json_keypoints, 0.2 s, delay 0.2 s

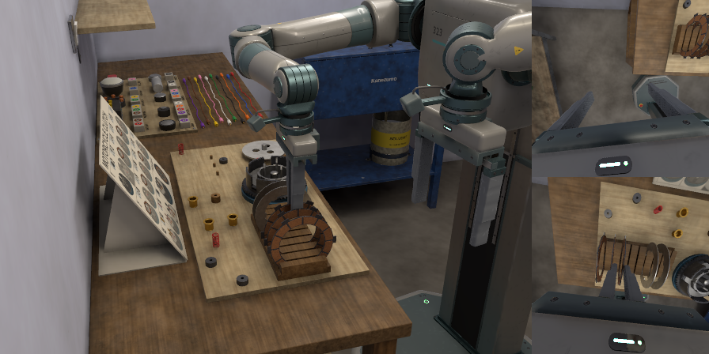R 552 56 950, 0 0 -100, -18 -98 0, 16. L 455 392 1080, 0 0 -100, 0 -100 0, 128. Base. Camera 1021 976 1552, -36 -81 -46, -91 41 -2
{"right": {"points": [551.6, 56.0, 1070.1, 555.0, 73.8, 950.1, 548.7, 38.3, 950.1]}, "left": {"points": [455.5, 392.1, 1200.0, 455.4, 317.9, 1080.1, 455.3, 465.9, 1079.9]}, "base": [0.0, 0.0, 0.000]}

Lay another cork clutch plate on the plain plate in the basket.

{"right": {"points": [551.2, 55.3, 1067.0, 553.3, 65.2, 947.1, 549.7, 45.4, 947.0]}, "left": {"points": [455.2, 392.0, 1200.0, 455.3, 317.9, 1080.1, 455.1, 465.9, 1080.0]}, "base": [0.0, 0.1, 0.000]}
